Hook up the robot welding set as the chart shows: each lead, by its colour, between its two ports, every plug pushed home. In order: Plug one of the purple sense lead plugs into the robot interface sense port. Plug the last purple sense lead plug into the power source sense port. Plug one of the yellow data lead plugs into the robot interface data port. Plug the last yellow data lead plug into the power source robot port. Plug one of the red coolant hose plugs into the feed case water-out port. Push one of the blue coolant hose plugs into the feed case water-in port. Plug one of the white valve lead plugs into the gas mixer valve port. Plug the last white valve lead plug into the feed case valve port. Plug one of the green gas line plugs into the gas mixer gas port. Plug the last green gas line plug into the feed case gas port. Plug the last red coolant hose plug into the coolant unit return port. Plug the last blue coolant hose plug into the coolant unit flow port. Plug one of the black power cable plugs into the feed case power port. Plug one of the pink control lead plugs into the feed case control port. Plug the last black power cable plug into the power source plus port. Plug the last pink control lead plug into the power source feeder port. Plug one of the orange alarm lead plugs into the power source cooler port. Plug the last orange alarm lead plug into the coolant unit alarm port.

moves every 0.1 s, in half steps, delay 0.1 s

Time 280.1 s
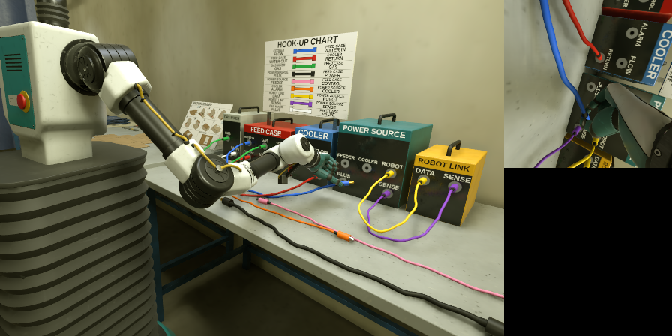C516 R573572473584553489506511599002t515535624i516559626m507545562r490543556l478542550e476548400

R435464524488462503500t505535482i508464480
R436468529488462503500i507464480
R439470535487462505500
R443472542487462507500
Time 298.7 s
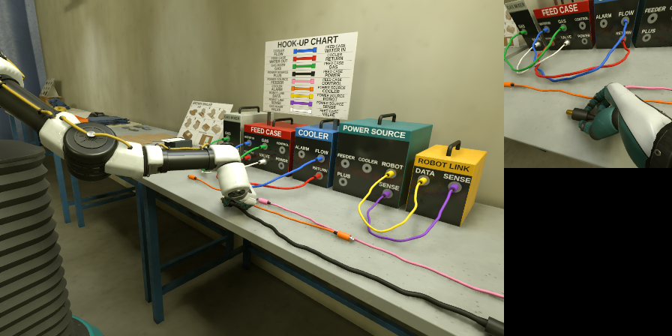C516 R486588463455573551575500566009t515531624i515564626m507545562r490542556l478541551e417533397

R450456550500506500500
R433456571498508498500
R422464583498508498500
R415472593498510498500
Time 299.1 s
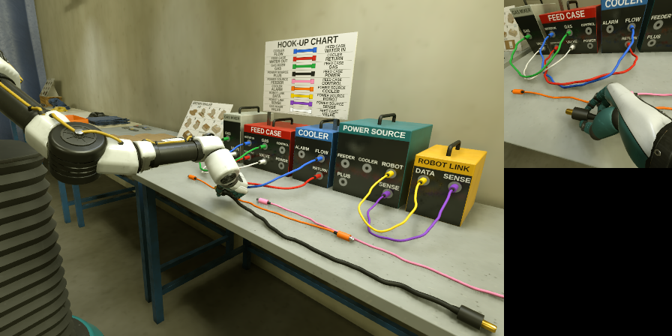C516 R479581472457574551577500564008t514532624i516564625m507545562r490543556l478541551e414531388

R414480595498510500500
R414484595498510500500
R416488597500510498500
R416490595498510498500
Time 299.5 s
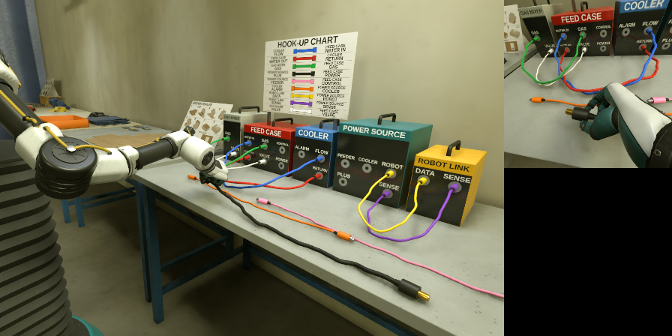C516 R463577490460575553580501559008t514532624i516564625m507545562r490543556l478541551e408541389

R416492595498512498500
R417494593498512498500
R417496593498510498500
R417498593496510498500
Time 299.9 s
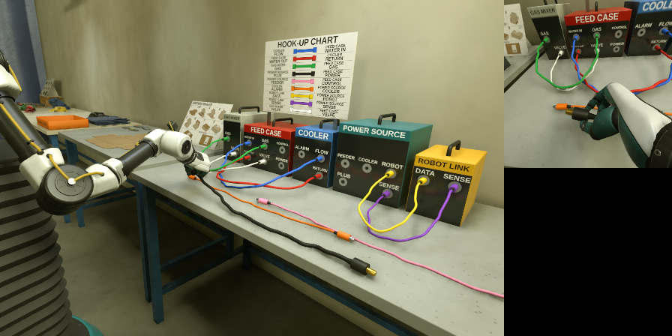C516 R447577508465576555585500553008t513532624i516564625m507545562r490543556l478541551e394559406

R419498591496510498500
R424500584498508498500
R433498573498506498500
R452496551
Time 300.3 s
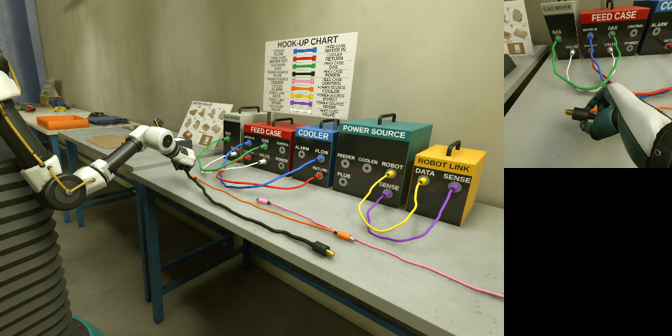C516 R432577525470577556588500548008t513532624i516564626m507545562r490543556l478541551e374568430

R468494532
R484496514500502500500
hold
hold
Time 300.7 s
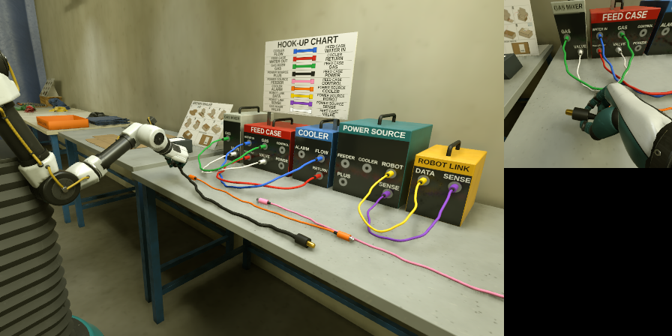C516 R425577533471578556589500546008t513532624i516564626m507545562r490543556l478541551e366568439

hold
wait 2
R500498500
hold
hold
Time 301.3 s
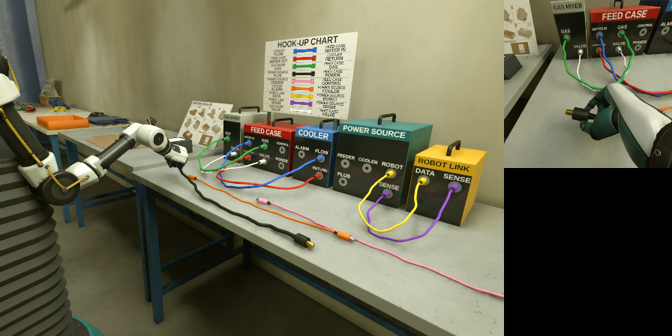C516 R425577533471578556589500546008t513532624i516564626m507545562r490543556l478541551e365568439

hold
R498488498504502500500
R498476496510504503500
R503458490515508508500
R506444487521514513500
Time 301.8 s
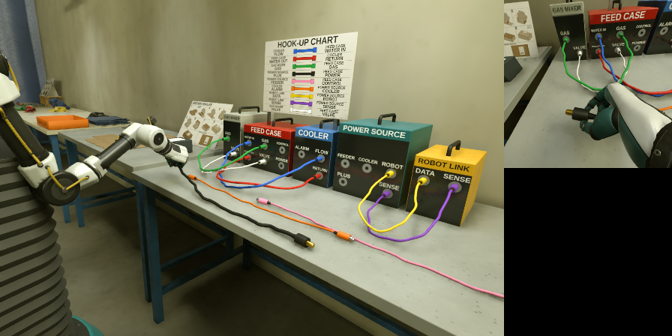C516 R426576533471576558589500545008t513532624i516564626m507545562r490543556l478541551e366568438

R510432481523522513500
R515432476521528513500
R524432467519532510500
R531436461515534510500
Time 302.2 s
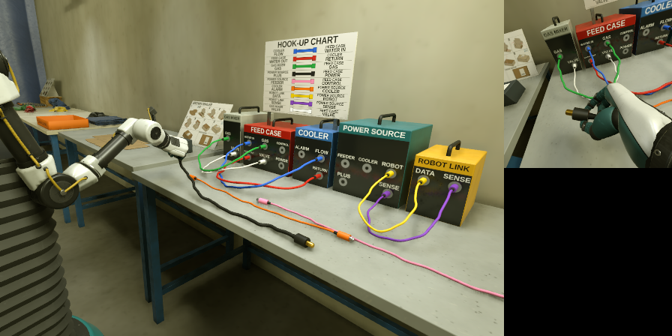C516 R428564530474565572594502533008t513532624i516564626m507545562r490543556l478541551e367569434

R537442456511536507500
R537450456507534505500
R533464462506526503500
R523476475504518502500
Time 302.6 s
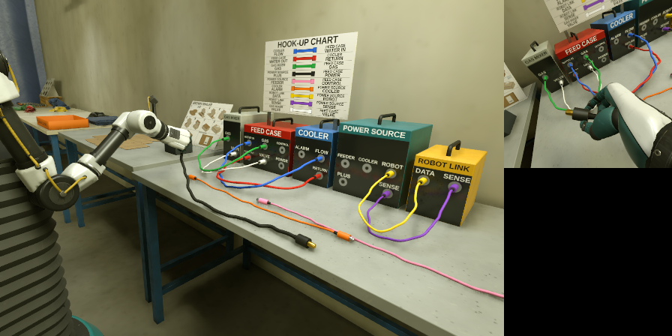C516 R436553523488557581599505511008t513532624i516564626m507545562r490543556l478541551e370569431

R512488485
R502492496500504500500
hold
hold
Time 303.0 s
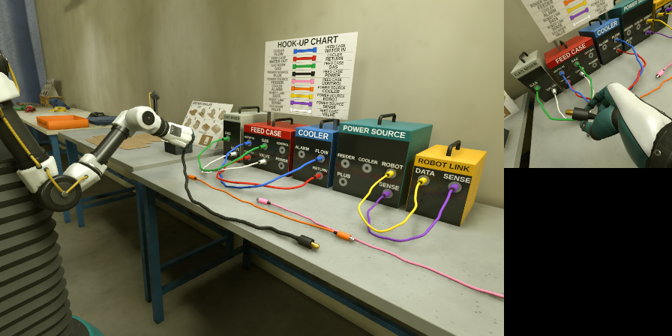C516 R439550519494555583600507503008t513532624i516564626m507545562r490543556l478541551e372569429

R496496500
hold
hold
B505498500
B513494500
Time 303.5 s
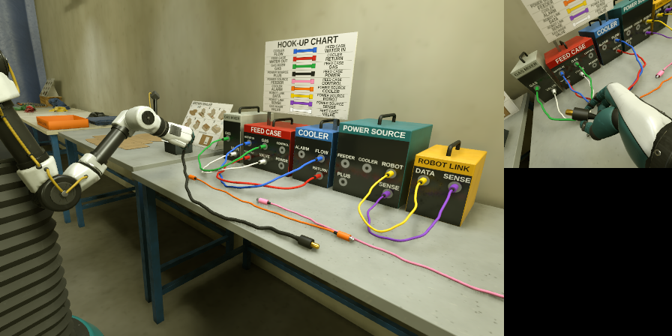C516 R439550519494555583600506502008t513532624i516564626m507545562r490543556l478541551e372569429

B523489501
B532485501
B540481501
B545479501
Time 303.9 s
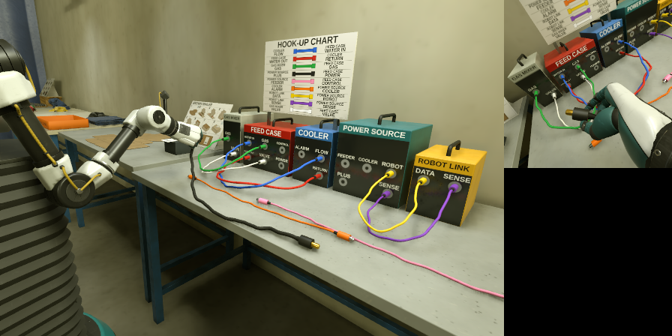C516 R448550525494555583600506503008t513532624i516564626m507545562r490543556l478541551e380569434

B547477501
B549477501
B549477501
B545479501
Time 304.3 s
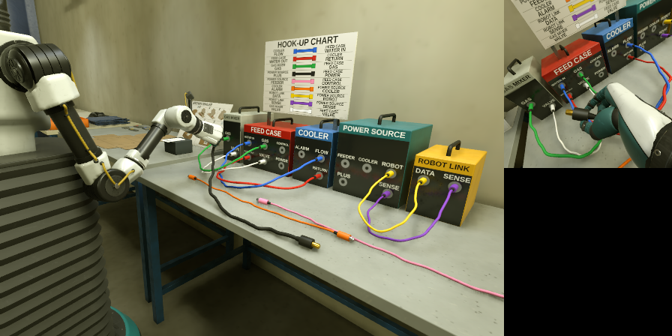C516 R467550537494555583600506503008t513532624i516564626m507545562r490543556l478541551e398569445

B540481501
R494494497500500500500 B534484501
B526488501
B516492500
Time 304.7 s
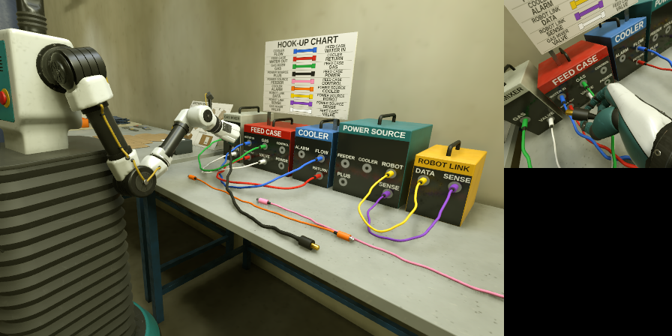C516 R482551547494556583600507503008t513532624i516564626m507545562r490543556l478541551e413569456

B507497500
hold
hold
hold
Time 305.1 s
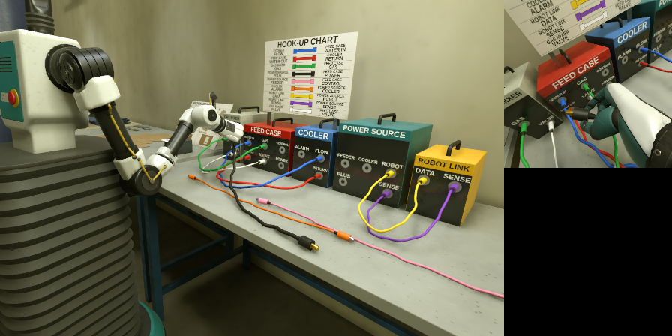C516 R484550549494555583600506503008t513532624i516564626m507545562r490543556l478541551e417569458

hold
hold
hold
hold
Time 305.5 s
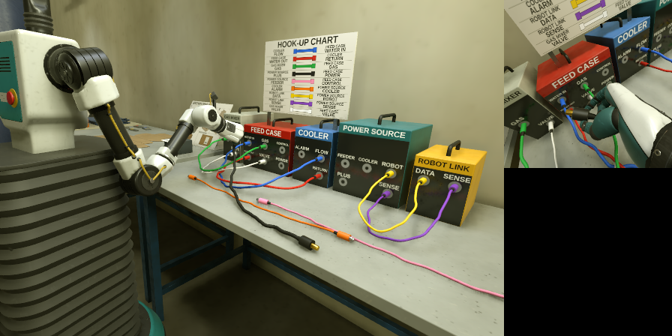C516 R484551549494556583600507503008t513532624i516564626m507545562r490543556l478541551e418569458

R498494498
R507494491500506500500
R518492482500512502500
R536492468498522504500
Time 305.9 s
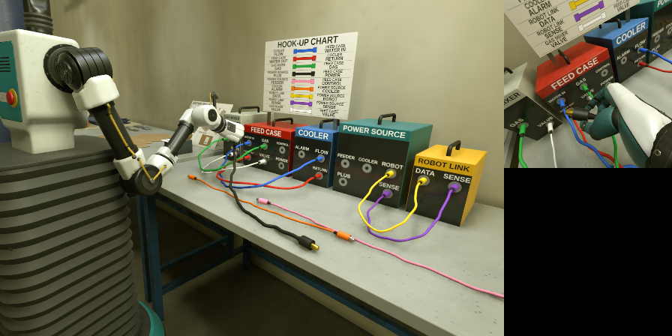C516 R485550548495555583600507501008t513532624i516564626m507545562r490543556l478541551e418569458

R553492458495530505500
R566500453493536507500
R574510456493540507500
R573526464491540509500
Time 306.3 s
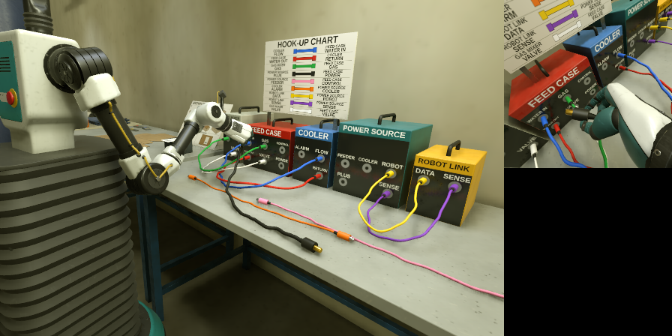C516 R497550540509558581598511481008t513532624i516564626m507545562r490543556l478541551e424567455

R570540472489538511500
R565550481486538512500
R561560491486538512500
R554564504486536514500
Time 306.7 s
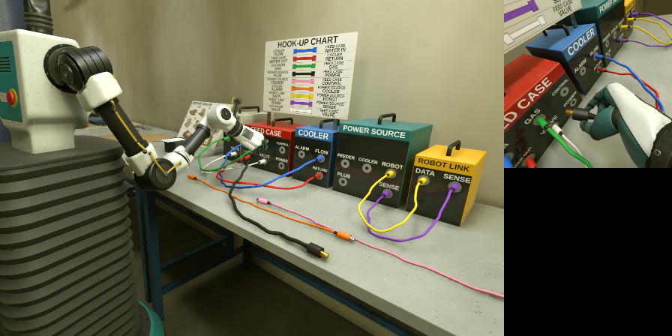C516 R512559535524565572588516456008t513532624i516564626m507545562r490543556l478541551e429564458

R549570512486534516500
R540568519488530515500
R532564520490526513500
R522546517493518509500
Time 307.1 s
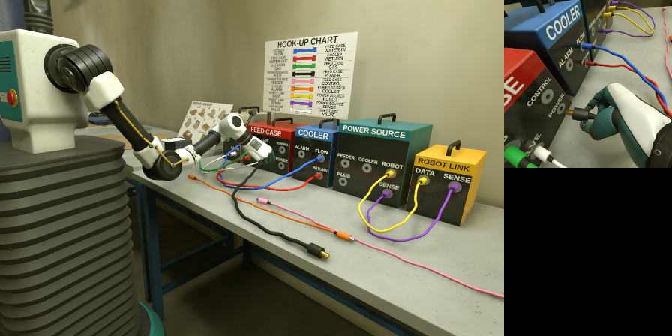C516 R521574537532573560575520437008t513532624i516564626m507545562r490543556l478541551e431560470

R513528510495510505500
R505510505
R500502500500502500500
hold
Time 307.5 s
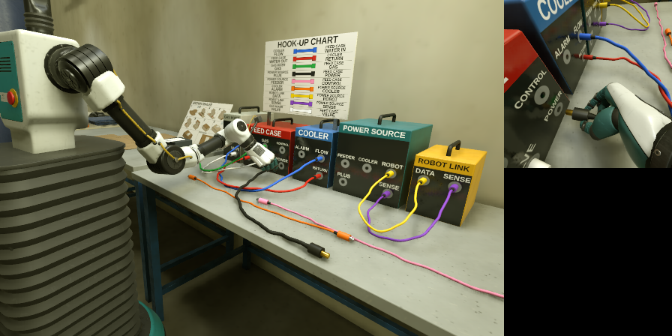C516 R524580539533576556570520432008t513532624i516564626m507545562r490543556l478541551e432557476

R496496500
hold
hold
hold
R498494500
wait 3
R502494504500504502500
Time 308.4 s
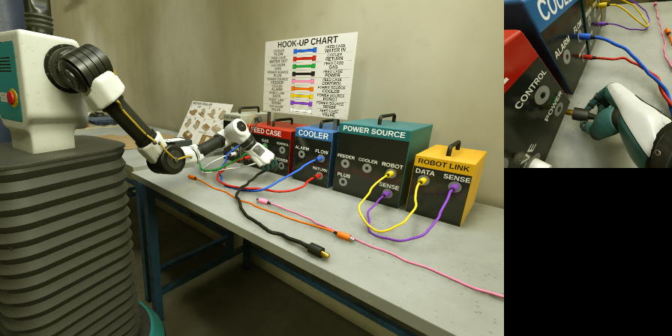C516 R524580539533576556570520431008t513532624i516564626m507545562r490543556l478541551e432557476

R507494511498508502500
R512494520498512504500
R514496522496512504500
R514494520498510502500
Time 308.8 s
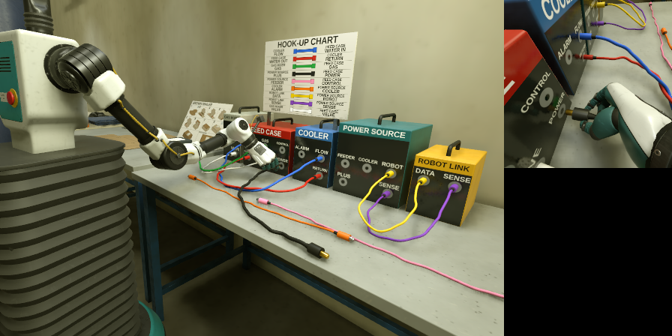C516 R526580541534577553566521428008t513532624i516564626m507545562r490543556l478541551e433554480

R510494515
R507496511
R505494509
hold
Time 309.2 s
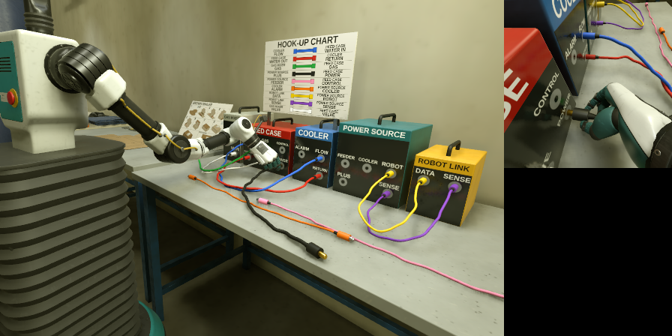C516 R529580544535578551563521425008t513532624i516564626m507545562r490543556l478541551e435550485

hold
hold
R503490510
R508488517
R510486521
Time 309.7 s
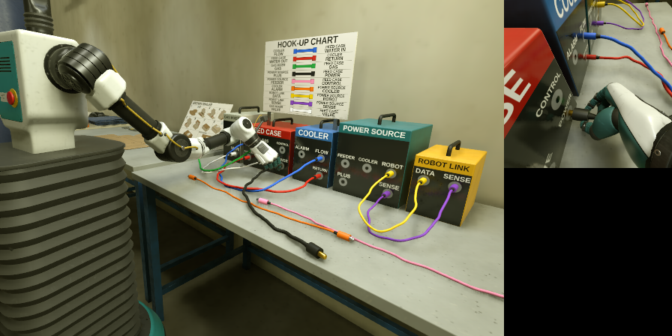C516 R529580544535579551563520425008t512532624i515564625m507545562r490543556l478541551e436549486

R509486523
R506486521
R506488521
R506488519
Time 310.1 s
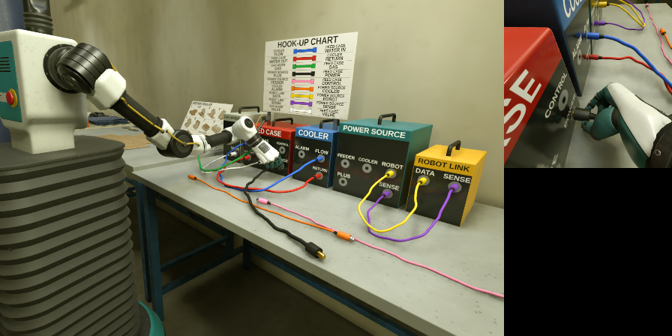C516 R531580546535579550562520424007t510533624i515565626m507545562r490543556l478541551e437546489

R506486519
hold
hold
hold
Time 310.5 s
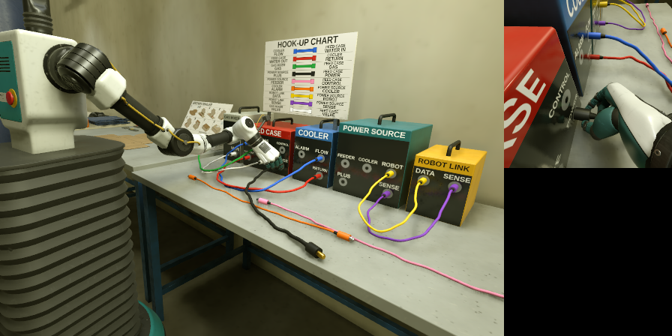C516 R531580547535579550562520424007t510533623i515566626m507545562r490543556l478541551e437545490

hold
R497488508
R494490499
R491490493
R489490489
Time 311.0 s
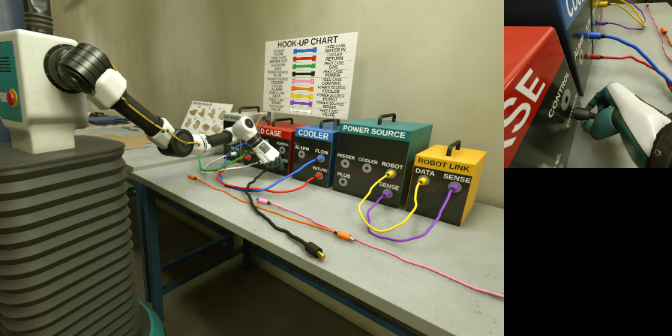C516 R531580547536579551563520425007t511534624i515566626m507545562r490543556l478541551e437546489

R489490489
R491490491
hold
hold
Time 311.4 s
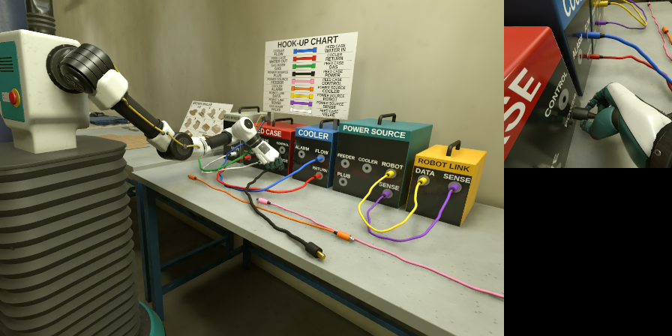C516 R531580546535578552563521425007t514533624i516566626m507545562r490543556l479541551e436548488

R499488506
R506486517
R510484521
R509484523
R508486521
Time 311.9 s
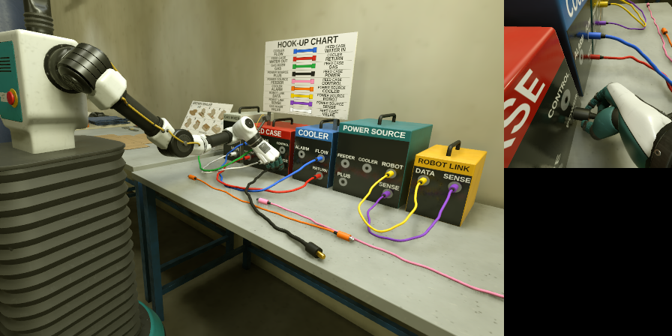C516 R531580547535579550562520425007t511533624i515566626m507545562r490543556l478541551e437545490

R506490517t509534484
R502490504t508524491i505471489m500500502r500499502l500499501
R497492494t507504499i502489497m500499507r500499503l501498506
R497492494t505490501i499503499m500498509r500498508l501498505
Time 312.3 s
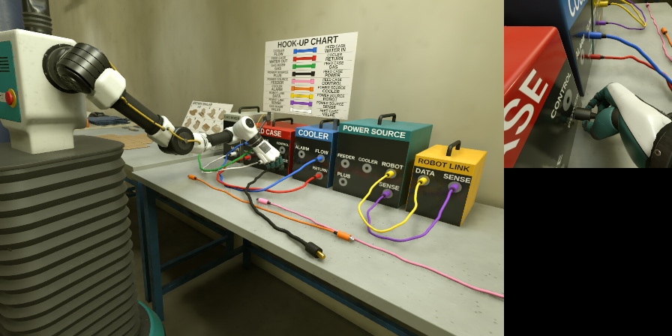C516 R531580547535579550562520424007t510534623i516567626m507545563r490543556l478541551e438544490

Rt504488501i498505499m500500506r500499505l500499504
R496492498t504488501i498505500m500500502l500500503
R493494493t501494500i499503500m499500504r500500502l500500504
R493490491t500499500i499500500l500500502
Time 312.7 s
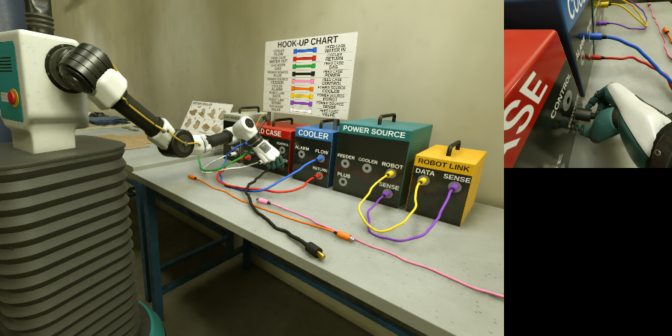C516 R531579547536578552563521425020t515523624i516572625m507544571r490541563l479539557e437546489

R493480489500498500500m500500502r500500502l500500502
R490464483498494502500m500500501r500500502
R483452474496488502500
R475444469494478503500
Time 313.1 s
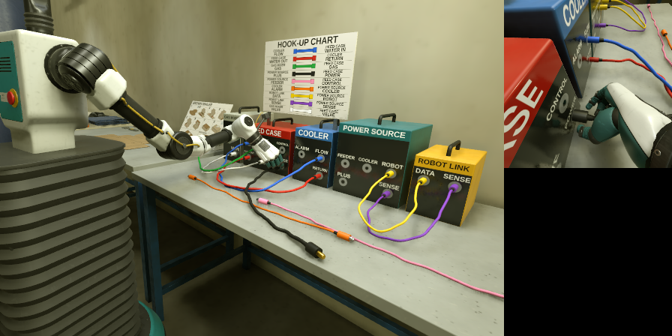C516 R530577545535578552564521426021t515522624i515572625m506543574r490541565l478539560e437548487

R470442466491470505500
R466440466489464507500i500499500
R464442466487460507500
R464442466487458507500
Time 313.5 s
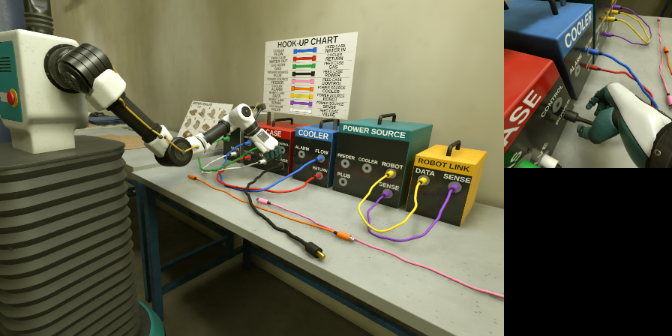C516 R525566539523582553576519437021t515522624i515572625m506543574r490541566l478539560e438552479

R464444466487460507500
R466444468487462507500
R467448470487464505500
R473458477491470505500
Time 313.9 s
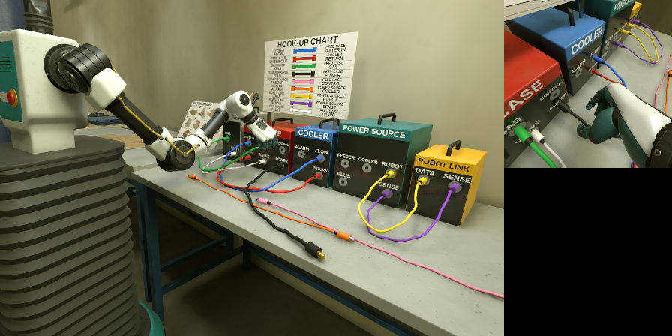C516 R518556532506587549589518458021t515522624i515572625m506543574r490541566l478539560e442553471

R480470484494480503500
hold
R494492497
R498496500500498500500
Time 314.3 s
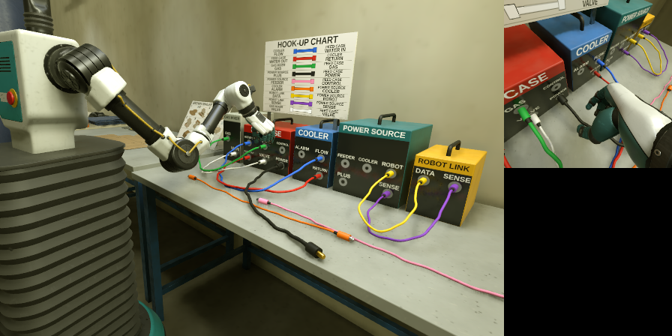C516 R514551529497589545594518471021t515522624i515572625m506543574r490541566l478539560e445551468

hold
hold
hold
B500498495
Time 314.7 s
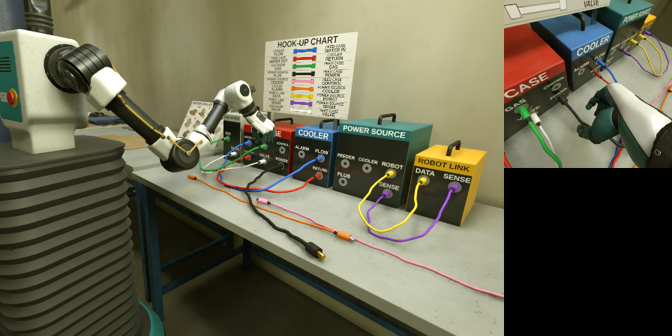C516 R514551529497589545594518472021t515522624i515572625m506543574r490541566l478539560e446551467

B499492481
B498484463
B497478448
B497475442
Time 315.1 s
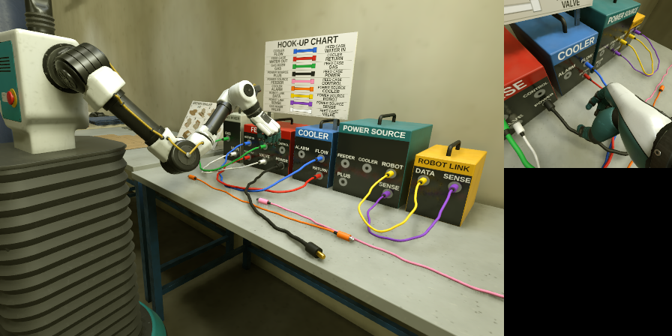C516 R521551515500589545592517465021t515522624i515572625m506543574r490541566l478539560e448551460

B497477446
R494494503 B497482457
R491492507500500500500 B498490476
hold
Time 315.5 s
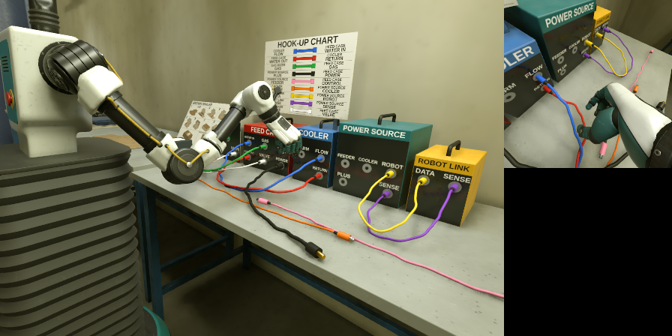C516 R533551484506589545586518453021t515522624i515572625m506543574r490541566l478539560e453551440

hold
R498498504
hold
hold
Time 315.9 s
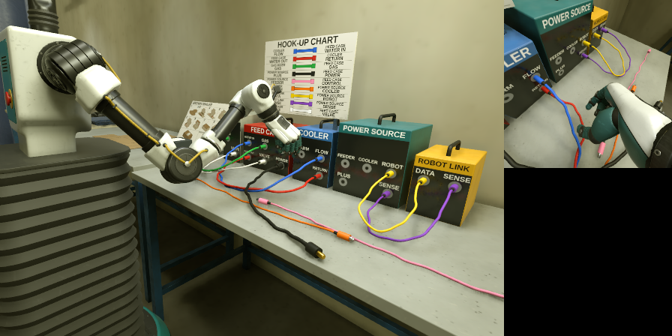C516 R533551485506589545586518452021t515522624i515572625m506543574r490541566l478539560e453551439

hold
hold
hold
hold
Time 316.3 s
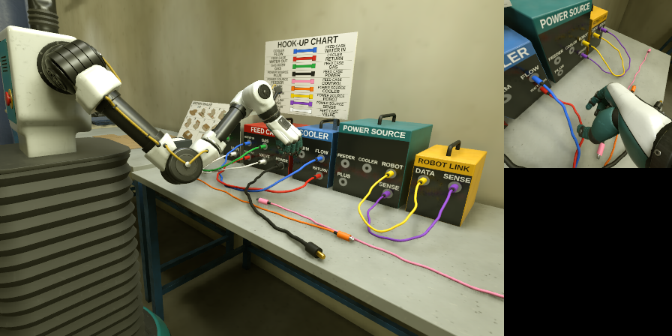C516 R533551484506589545586518452021t515522624i515572625m506543574r490541566l478539560e453551438

hold
R496496496500494498500t500503500i500497500
R493494489500488498500t500505500i500495500
R490494481500478496500t499502500i500497500
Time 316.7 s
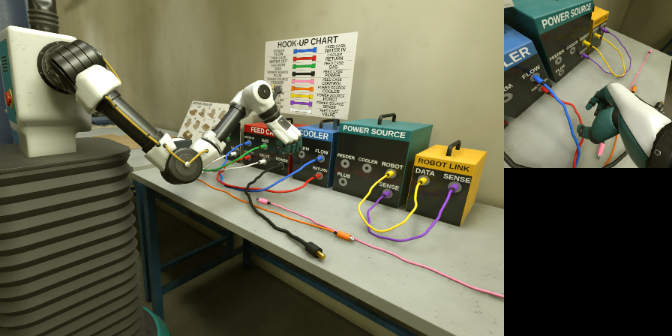C516 R533551484506589545587518454019t515523624i515571625m506543574r490541566l478539560e453551438

R487496476500470496500t500509498i501491498m500501499r500500499l501500499
R485500470501462494500t500501500i500498500m500501500r500499500
R485502470503460494500t501511497i501489497m500500498r500500499
R483504470503458494500t502519494i503481494m500500497r500500497l500500497
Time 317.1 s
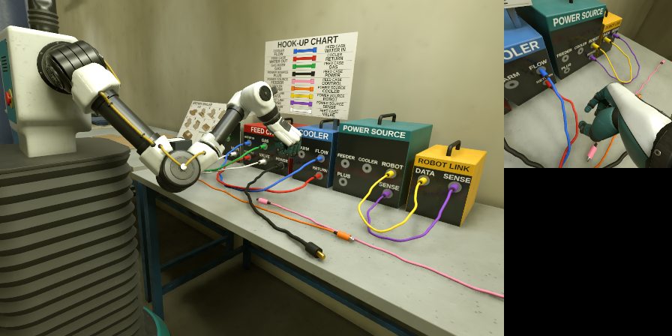C516 R531551479499589546595515473010t515529624i516565625m506544574r490540566l479539559e455551424

R483508470503458494500t500498501i500503501m500500501r500500501l500500501
R485512472501458494500l500500501
R485514474500458496500i498513503m500500502
R487516476502458496500
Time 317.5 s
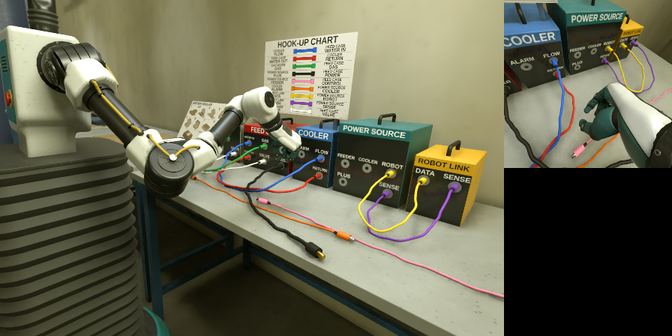C516 R528554473490589545599512500008t515530624i516564625m506544574r490540566l479539559e456543400

R487518476503458494500
R488522478503460494500
R490524481503460494500
R492526483503460494500
